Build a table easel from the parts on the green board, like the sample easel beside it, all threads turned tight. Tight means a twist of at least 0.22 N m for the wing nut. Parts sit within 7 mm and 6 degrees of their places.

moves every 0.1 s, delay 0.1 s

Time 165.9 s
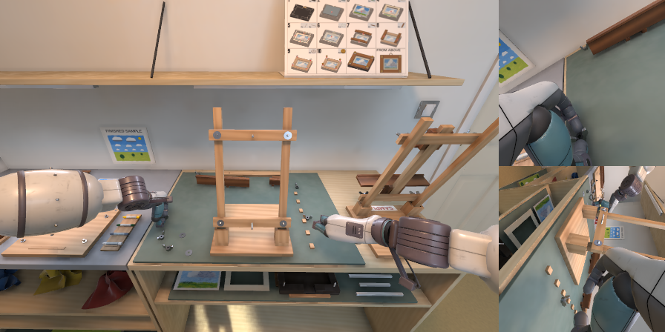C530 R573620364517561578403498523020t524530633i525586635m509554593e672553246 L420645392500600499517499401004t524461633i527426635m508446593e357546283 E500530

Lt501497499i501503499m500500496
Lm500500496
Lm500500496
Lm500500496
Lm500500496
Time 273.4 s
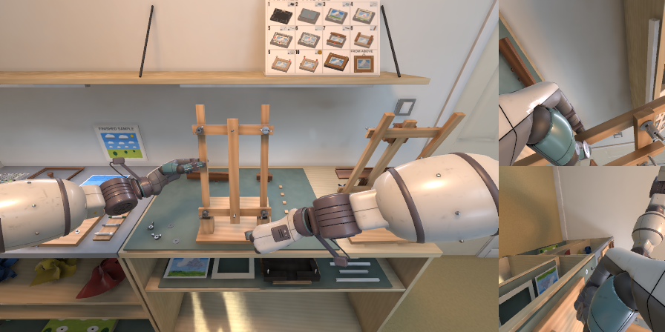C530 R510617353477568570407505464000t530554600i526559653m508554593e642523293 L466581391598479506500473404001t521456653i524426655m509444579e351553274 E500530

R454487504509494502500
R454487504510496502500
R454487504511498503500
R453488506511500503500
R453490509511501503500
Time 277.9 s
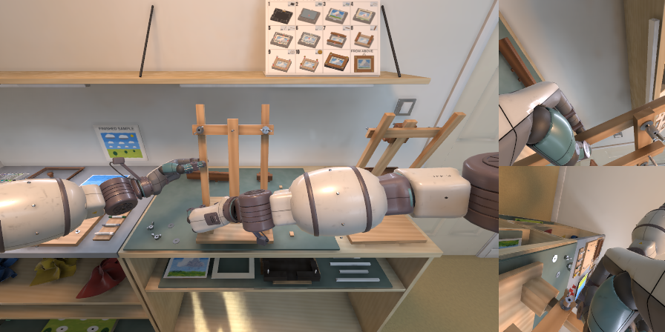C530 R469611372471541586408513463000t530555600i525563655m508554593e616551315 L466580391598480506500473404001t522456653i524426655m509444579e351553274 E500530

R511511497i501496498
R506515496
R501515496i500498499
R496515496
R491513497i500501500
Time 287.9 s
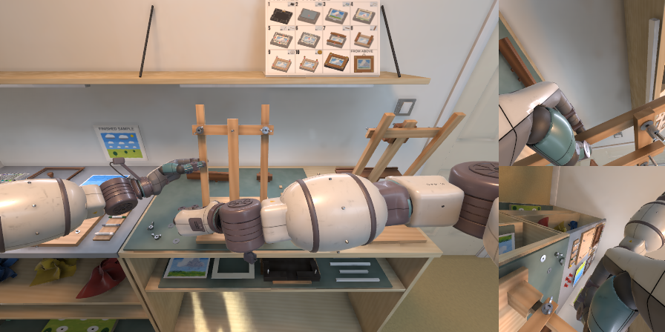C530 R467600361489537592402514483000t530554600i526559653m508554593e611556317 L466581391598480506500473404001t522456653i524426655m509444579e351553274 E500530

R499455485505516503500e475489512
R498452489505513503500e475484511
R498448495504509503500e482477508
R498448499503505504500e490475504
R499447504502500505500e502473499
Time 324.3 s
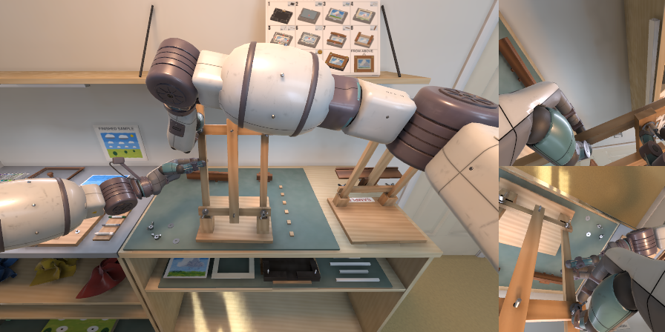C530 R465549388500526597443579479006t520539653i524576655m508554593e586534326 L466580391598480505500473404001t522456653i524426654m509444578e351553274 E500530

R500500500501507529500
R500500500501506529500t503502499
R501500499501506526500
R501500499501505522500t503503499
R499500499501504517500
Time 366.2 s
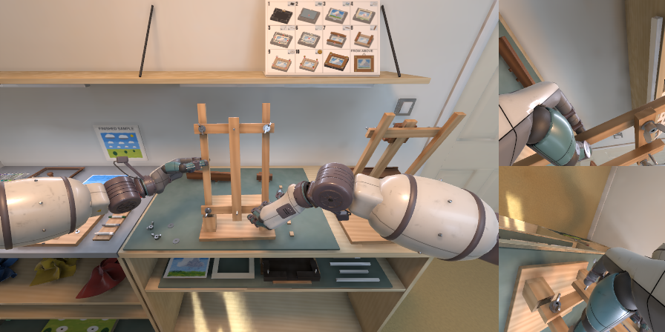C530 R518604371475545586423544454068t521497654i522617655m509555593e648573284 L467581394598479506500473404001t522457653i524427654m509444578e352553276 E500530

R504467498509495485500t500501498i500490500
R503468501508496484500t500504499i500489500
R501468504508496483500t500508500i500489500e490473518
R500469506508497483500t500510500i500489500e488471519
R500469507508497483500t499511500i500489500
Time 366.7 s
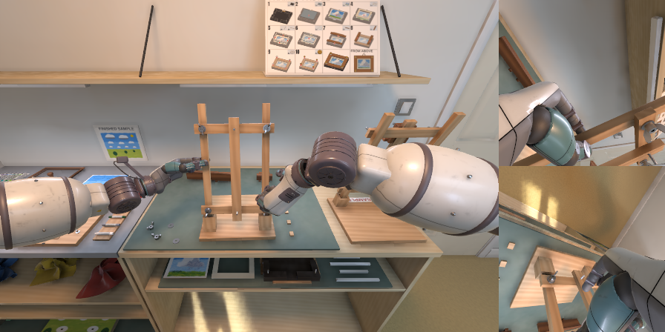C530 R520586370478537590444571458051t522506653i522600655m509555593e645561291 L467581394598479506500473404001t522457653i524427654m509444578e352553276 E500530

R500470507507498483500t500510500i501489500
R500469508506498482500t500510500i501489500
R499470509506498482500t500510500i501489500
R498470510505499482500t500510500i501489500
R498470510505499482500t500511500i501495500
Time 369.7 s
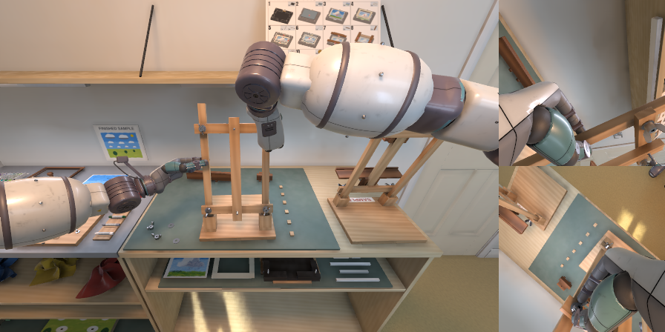C530 R517550393496525597510596475004t521540653i524576655m508555593e616528314 L467581394598479506500473404001t522456653i524426654m509444578e353553276 E500530

R501499500499507531500
R500499500499507531500
R500500500498507531500i500499500
R500500501499507531500i500499500
R501500501499507531500t502501500
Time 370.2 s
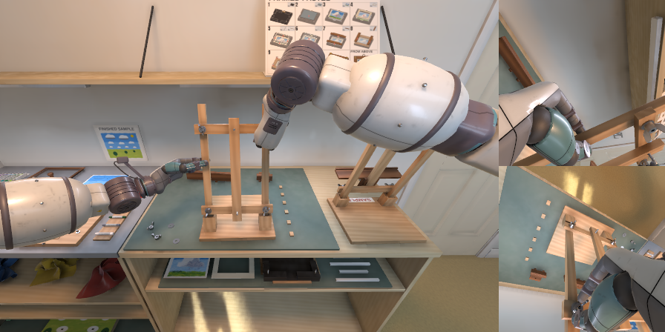C530 R518550393496526596454585475006t520540654i523577655m508555593e627541308 L467581394598479506500473404001t522456653i524426654m509444578e352553277 E500530

R501500500499507531500
R501500500499507531500t502501499
R500500500500508531500e517530483
R500500500500508530500
R500500500500507530500t501501500i500498500
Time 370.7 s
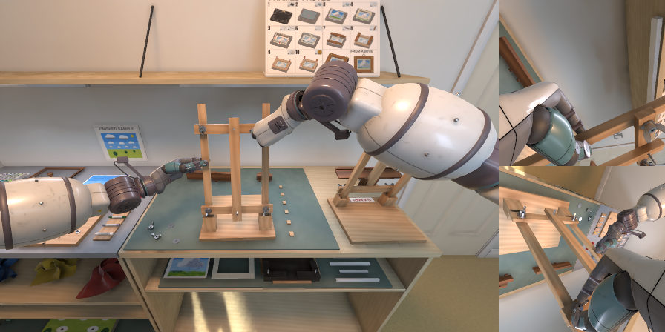C530 R518549393496526596413546484006t521540653i524577655m508555593e636557300 L467581394598479506500473404001t522456653i524426654m509444578e352553277 E500530

R500500500500507531500t501502500
R501501500500507531500t501502500i500498499
R500501500500508531500
R500500500500508530500
R499500500500507527500
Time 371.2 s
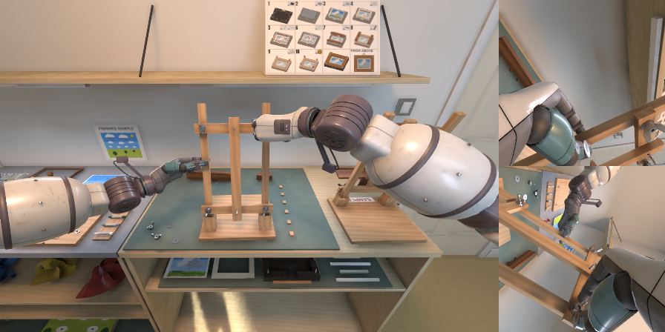C530 R519549393495526596400493497005t522540653i524576655m508555593e638578293 L467581394598480506500473404001t522456653i524426654m509444578e352553276 E500530

R499501500500506523500
R499500500500505519500t501502500
R499500500501504514500i500500501
R499500500501503508500i500501500
hold
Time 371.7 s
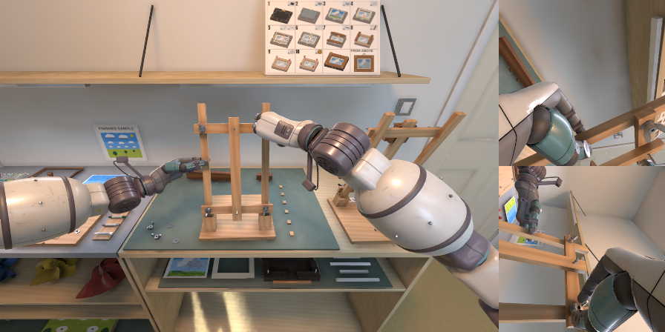C530 R519550393495526596411456507005t522540653i524575655m508555593e630601288 L467581394598479506500473404001t522456653i524426654m509444578e352553276 E500530

hold
hold
R499500500500504511500
R499500500499507522500e452559488
R499502500499508527500
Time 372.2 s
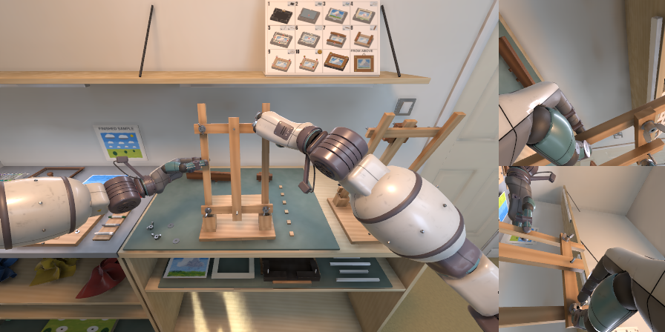C530 R519549393496526597415448510005t522540653i524576655m508555593e625608287 L467581394598480506500473404001t522456653i524426654m509444578e352553276 E500530

R499501500500509528500 Lt500476491i504522492
R500501500500509528500
R500501500500508527500
R500502500500508527500i499499501e423540477
R500502500500509528500e432529479
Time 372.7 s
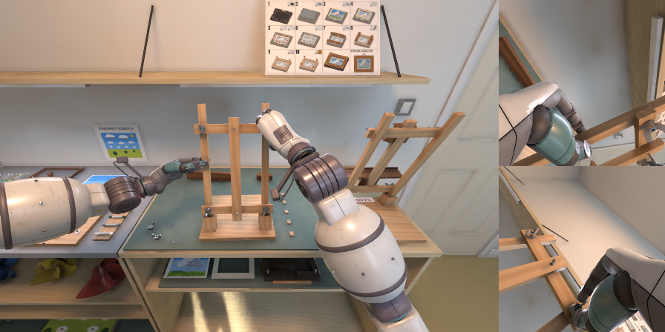C530 R519551393495526596452415521004t521541653i524576655m508555593e588640277 L467581394598479506500473404001t523456653i525426655m509444578e352553276 E500530

R500501500500509528500e436521481
R500501500499509528500t502500500e436516482
R499501500499509528500i500499499e437511484
R498501500500509528500e440506486
R499501500500509528500t501500500i500498499e446502488
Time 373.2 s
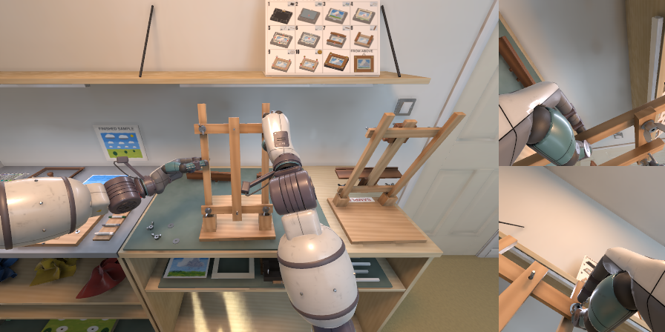C530 R519552393496527596502404527004t522541653i523577656m508555593e557650268 L467581394598480506500473404001t523456653i525426655m509444578e352553276 E500530

R499501501499508528500e453498493
R499501501499508528500i500498499e463495498
R498501500499508528500e474493504
R499500500500508525500e485492509
R499500500500507521500e493492512
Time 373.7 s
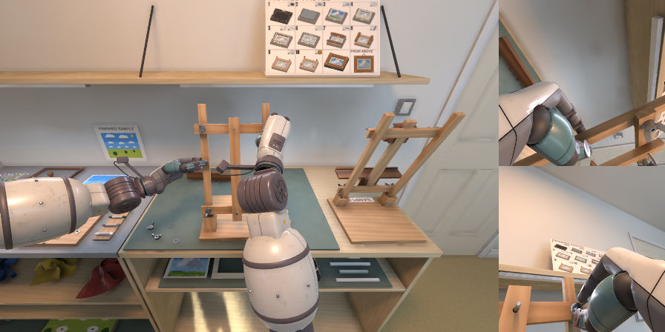C530 R519553393496526596552418525005t522541653i524576655m508555593e536649266 L467581394598479506500473404001t523456653i525426655m509444578e352553277 E500530

R499499500499505517500e499492513
R500499501499504513500t500500499e502493513
R500500501499502508500i500498500
Re501498504
Rt501500500i500499500
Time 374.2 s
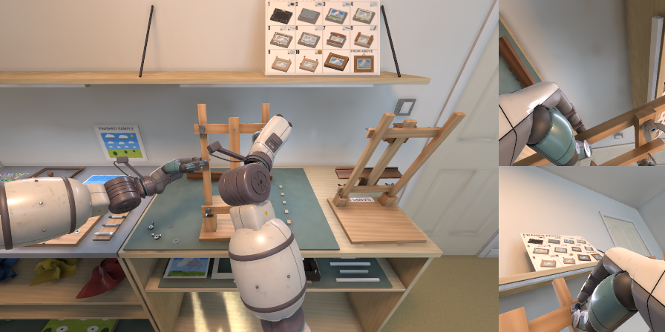C530 R519553394496526597574436520005t521540653i524576655m508555593e535646271 L467581394598480506500473404001t523456653i526426655m509444578e352553276 E500530

Rt501504500i501496499m500500499
R500500500500500499500t501508499i501493498m500499496
R499500500500498493500e530501508
R499500500501496486500m500500496e564498518
R502501501501496482500t502503499i500498499m500500496e581491522
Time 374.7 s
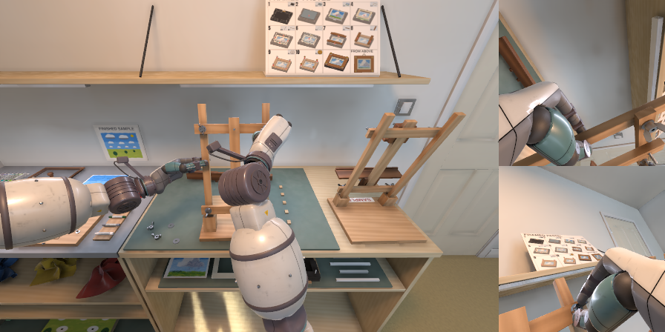C530 R518552393497526597569431521000t520543653i524572654m508554590e549645275 L467581394598479506500473404001t523456653i526426655m509444578e353553277 E500530

R502501500500495482500i500499500m500500496e581484522
R501500497499496488500t501500500i500501501m500500496e559485515
R500499493e532491508
R499498491500499499500t500498501i500503501m500500501e518494505
R500498491t500496501i499504501m500500509e515495503
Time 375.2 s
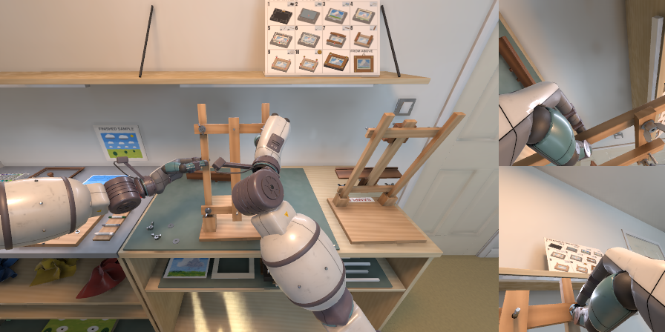C530 R519552392497526597553418523000t522544652i524572654m509554584e572640282 L467581394598480506500473404001t523456653i526426655m509444578e352553276 E500530

R505499492e513498500
R509500492e511501496
R511503492
R511501492
R508502495
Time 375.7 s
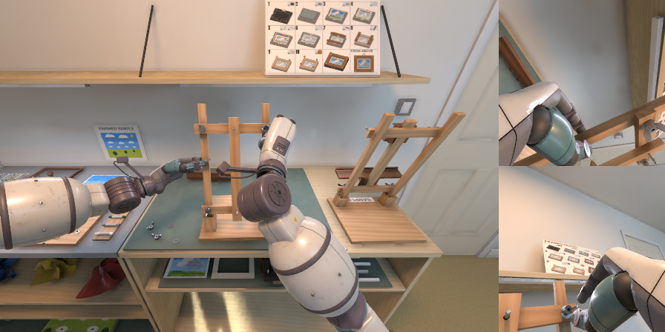C530 R522552387497526597552418523004t521541653i524575655m509554593e579640281 L467581394598480506500473404001t523456653i526426655m509444578e352553276 E500530

hold
hold
R499500501
hold
hold
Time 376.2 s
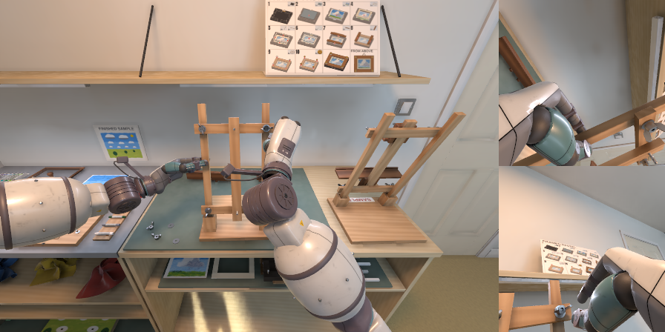C530 R524552386497526597552418523004t521540653i524575655m509554593e581640279 L467581394598480506500473404001t523456653i526426655m509444578e352553276 E500530

R500500500500499495500
R499499499500498490500
R499498498500497486500e529489503
R499498498500496483500
R499498498500495482500
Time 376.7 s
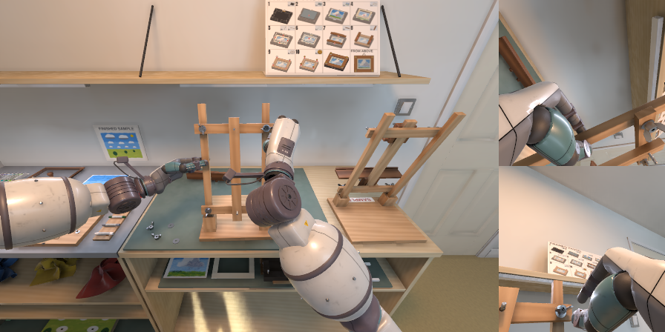C530 R523551386498526597541412524004t521540653i524575655m509554593e588638280 L467581394598479506500473404001t523456653i526426655m509444578e352553276 E500530

R498498498500494482500e539481503
R498498498500494482500
R499498498500495481500
R499498498500495481500e538473504
R498499498499494482500
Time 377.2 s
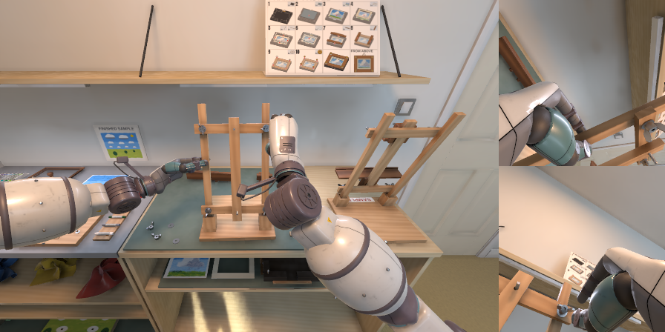C530 R523550384499526597507404526004t521540653i524575655m509554593e607628282 L467581394598480506500473404001t523456653i526426655m509444578e352553276 E500530

R499499499499494482500
R499498499500495482500
R499498499500495482500e534466503
R498499499500494481500
R499499499500494481500
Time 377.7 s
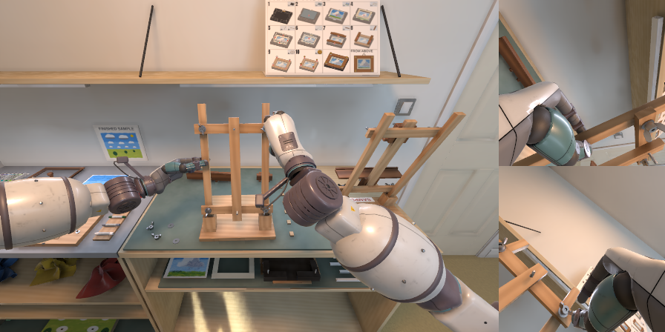C530 R522549383499526596473407525004t521540653i524575655m509554593e625613283 L467581394598479506500473404001t523456653i526426655m509444578e352553276 E500530

R500499499499494482500
R499499500499494482500
R499499500499494482500e525459502
R499499500500495482500
R499498500500495482500
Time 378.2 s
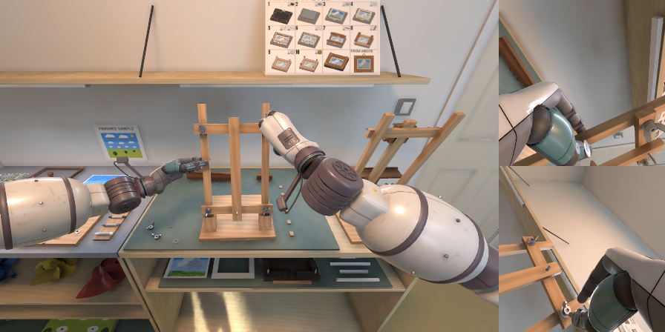C530 R521548383499526596441422520004t521540653i524575655m509554593e639593285 L467581394598479506500473404001t523456653i526426655m509444578e352553276 E500530

R499499500499494482500
R500499500499494482500e518454500
R500499500499494481500
R499499500499494481500
R499500501499495482500
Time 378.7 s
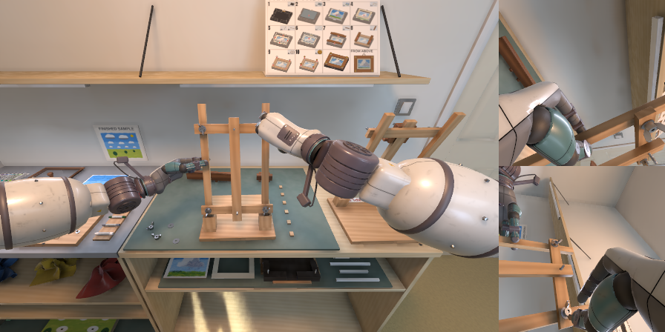C530 R521547383499526597414450512004t521540653i524575655m509554593e649568285 L467581394598479506500473404001t523456653i526426655m509444578e352553276 E500530

R499500501499495482500
R499499501499494482500
R499499500500494482500 Lt500476491
R499500500500495482500
R500500501499495482500e500457501
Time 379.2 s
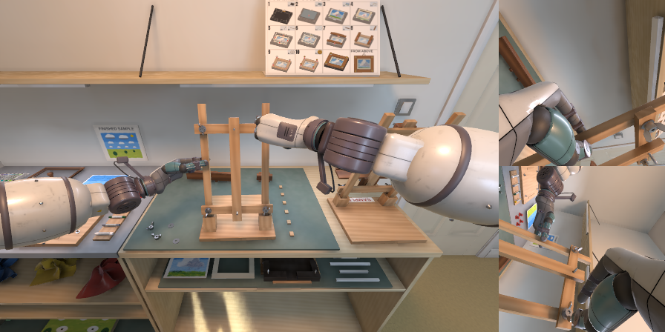C530 R520547383498525597403477504004t521540653i524575655m509554593e651552286 L467581394598479506500473404001t523456653i526426655m509444578e352553276 E500530

R499500501499495482500
R499499501499495481500
R499500501499495481500
R499500502499495482500
R499501501499495482500
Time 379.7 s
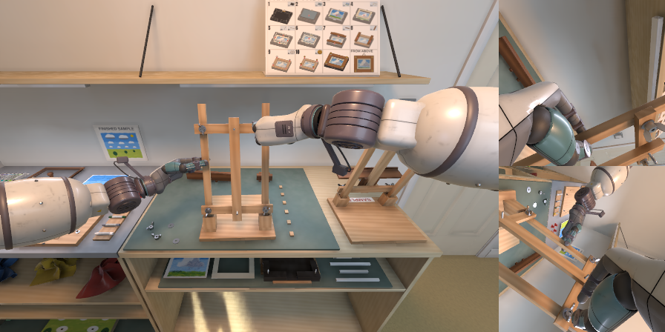C530 R519546383498525597401511495004t522540653i524575655m509554593e649532287 L467581394598479506500473404001t523456653i526426655m509444578e352553276 E500530

R499500501500495481500
R500500502500495481500e488466503
R499501502499495482500
R499501502499495482500
R499501503500495482500
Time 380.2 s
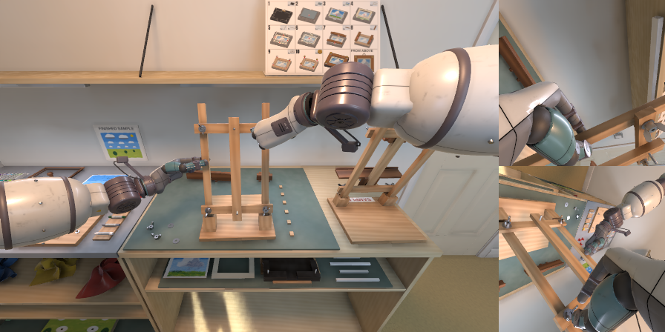C530 R519546384497525597411544486004t522540653i524575655m509554593e644515288 L467581394598479506500473404001t523456653i526426655m509444578e352553276 E500530

R500502504500495481500
R500502505500495482500
R499502506500496483500
R499501506500496485500
R500501505500497489500e487486505
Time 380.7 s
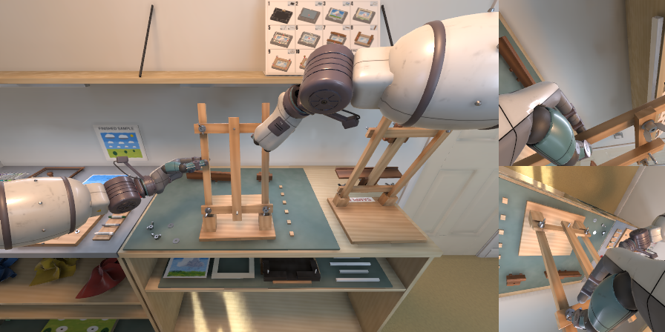C530 R518547386496525597432570479004t522540653i524575655m509554593e636505292 L467581393598479506500473404001t523456653i526426655m509444578e352553276 E500530

R500501504500498492500
hold
hold
Lt501476491
hold
R499500501
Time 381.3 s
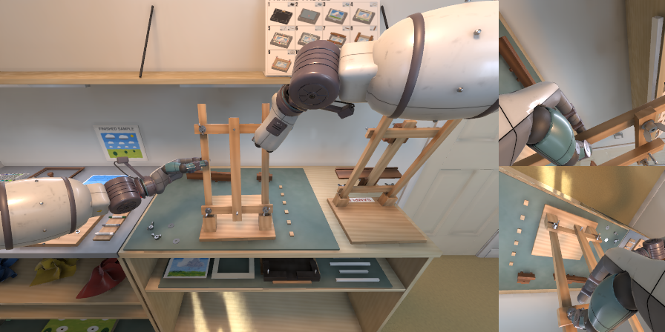C530 R518548388496526597442578477004t522540653i524575655m509554593e633501293 L467581394598480506500473404001t523456653i526426655m509444578e352553277 E500530

R498500505501500500500
R498501509
R498503513
R499504514
R500503510
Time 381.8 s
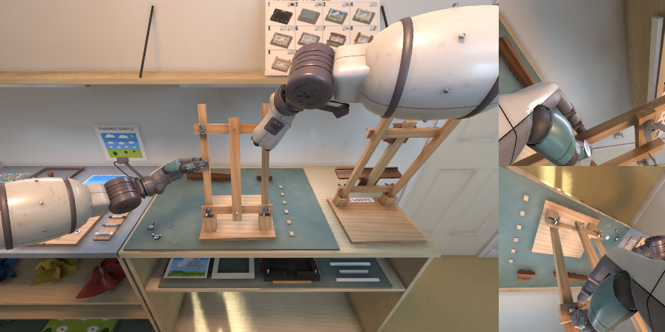C530 R517549392496525597442578477004t522540653i524575655m509554593e631502295 L467581394598480506500473404001t523456653i526426655m509444578e352553277 E500530

hold
hold
hold
R500500500500503511500
R500500501499506522500e518519493
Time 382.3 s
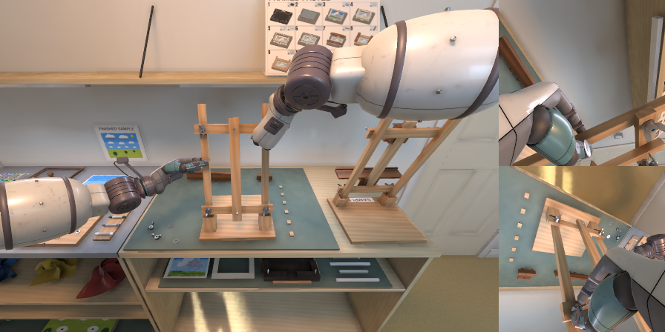C530 R517549393496525597441577478004t522540653i524576655m509554593e630503296 L467581394598480506500473404001t523456653i526426655m509444578e352553277 E500530

R502501501499507527500
R502499500500506527500
R501500499500506527500i500500499
R500500500500506527500
R500500500500506527500
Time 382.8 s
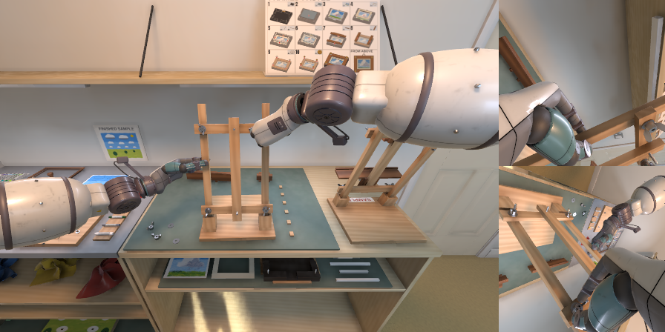C530 R518549393496525597409540486005t521540653i524576655m509554593e640517293 L467581394598480506500473404001t523456653i526426655m509444578e352553276 E500530

R500500500500506527500
R500500500500507528500
R500500500500507528500t502501500i500499500e508550496
R501500500501507527500t502502500e506546495
R500500499501506526500t503502500e502546496
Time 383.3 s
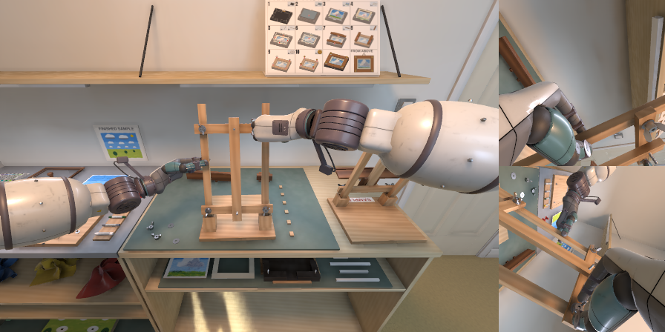C530 R518549393497526596400492499006t520539653i524577655m509554593e647541291 L467581394598480506500473404001t523456653i526426655m509444578e352553276 E500530

R500500500501505524500
R500500500501505521500i500498500
R500500500501504516500t504503500
R499500500501503512500t504503499
R499500500501502507500t505504499i499498499
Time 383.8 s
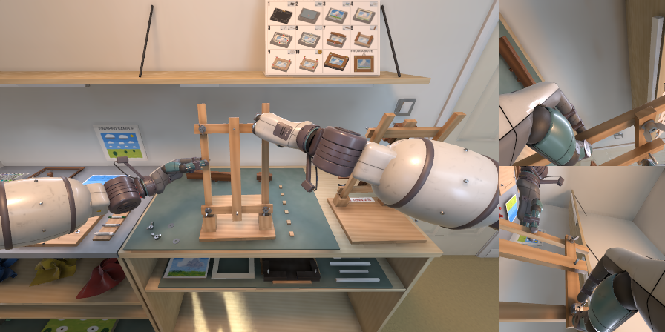C530 R519550393495526597410457507006t519539654i524576655m509554593e646564289 L467581394598480506500473404001t523456653i526426655m509444578e352553276 E500530

hold
hold
Rt505505499
R500500500500501502500t506505499
R500500500499503508500
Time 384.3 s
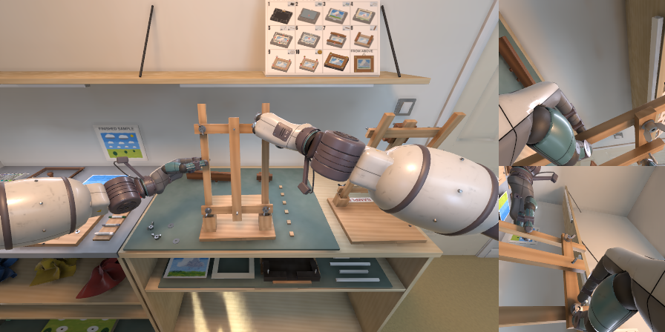C530 R519550393496525597412453508006t520539653i524576655m509554593e645569289 L467581394598480506500473404001t523456653i526426655m509444578e352553276 E500530

R500500500499505515500t506506499
R500501500499505519500
R500501500500505521500
R500500500500506521500t506506499
R499500500500506521500
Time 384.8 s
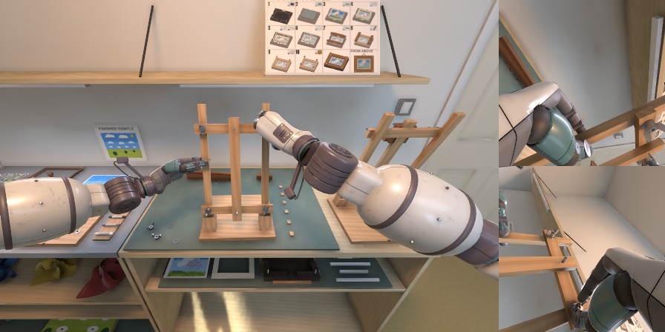C530 R519550394496526596430431516006t520539653i524577655m509554593e639586288 L467581394598480506500473404001t523456653i526426655m509444578e352553276 E500530

R499500500501506521500t507506499
R500500500501506521500
R500500499500506521500t508507499i499497500e464546495
R500500500500507521500
R500500500500507521500t509507499
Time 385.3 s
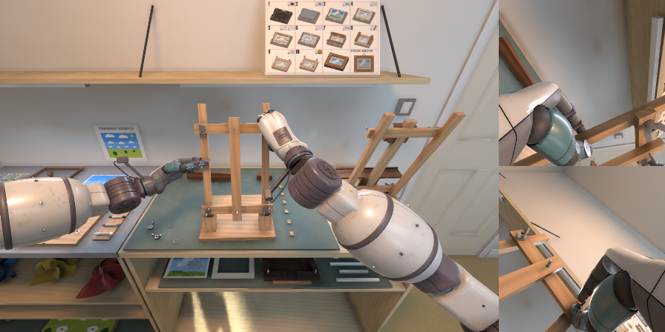C530 R519551394496527596461411523006t519539653i524577655m509554593e624610286 L467581394598480506500473404001t523456653i526426655m509444578e352553276 E500530

R499500500500507521500t510508499i500497499
R499500500500506521500e454536493
R500500500500506520500t511509498
R500499500500506518500t512509498
R500499500500505516500
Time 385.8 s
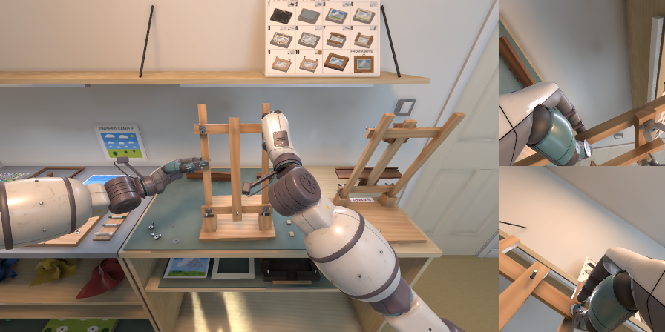C530 R519551394496526596497404526006t518539654i524576655m509554593e603629283 L467581394598480506500473404001t523456653i526426655m509444578e352553276 E500530

R500499500501504513500t513509498i499497499
R500499500501504510500t514510497i499497498
R500500500500503507500i498497498e484507500
Rt516511497
R500499500
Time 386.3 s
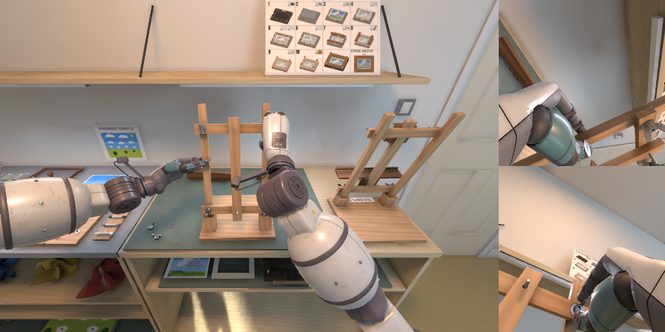C530 R519551394497526597514404526006t518539653i524577654m509554593e590637281 L467581393598479506500473404001t523456653i526426655m509444578e352553276 E500530

Rt517511497
hold
Rt518512497
hold
R500498500t519513497i499496500
hold
Rt520514497
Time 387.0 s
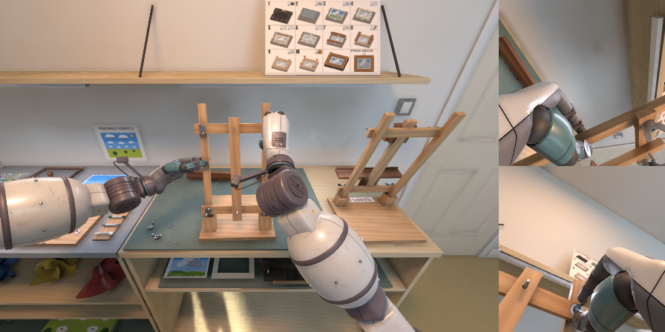C530 R519551394497526597513404526007t519538653i524576655m509554593e590636281 L467581393598480506500473404001t523456653i526426655m509444578e352553276 E500530

hold
Rt521515496
R499499499500499497500t520516496
R499499499501498493500
R500499500501499495500
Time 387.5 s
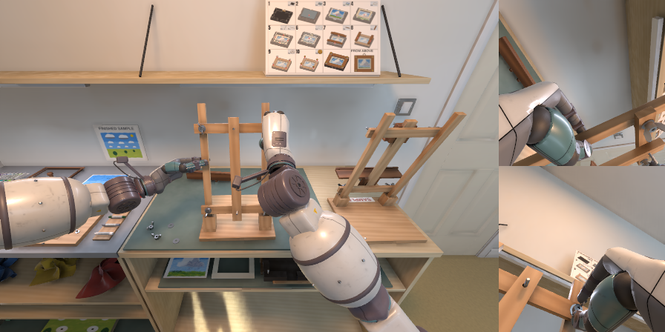C530 R519551394497526597508404526006t521538654i524575655m509554593e591635281 L467581394598479506500473404001t523456653i526426655m509444578e352553276 E500530

R500499500500500500500t518516495
hold
hold
R500500500500500500500t517516495 L500500500
hold
